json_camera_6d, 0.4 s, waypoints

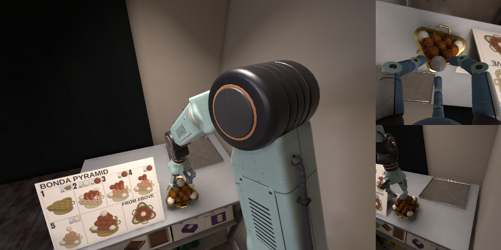R -34 251 652, 1 81 59, -100 -3 5, 51, tips 0 -36 146, 28 16 147, -28 15 146. Base. Camera 739, 0 -81 -59
{"arm": {"position": [-0.034, 0.251, 0.652], "rotation": [-0.060, 0.586, -0.808, -0.998, -0.030, 0.052], "gripper": 0.051, "thumb": [0.000, -0.036, 0.146], "index": [0.028, 0.016, 0.147], "middle": [-0.028, 0.015, 0.146]}, "base": [0.000, 0.000, 0.000]}

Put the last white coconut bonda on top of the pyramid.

{"arm": {"position": [-0.002, 0.197, 0.613], "rotation": [-0.060, 0.586, -0.808, -0.998, -0.031, 0.052], "gripper": 0.069, "thumb": [0.000, -0.043, 0.146], "index": [0.037, 0.021, 0.146], "middle": [-0.037, 0.022, 0.146]}, "base": [0.000, 0.000, 0.000]}
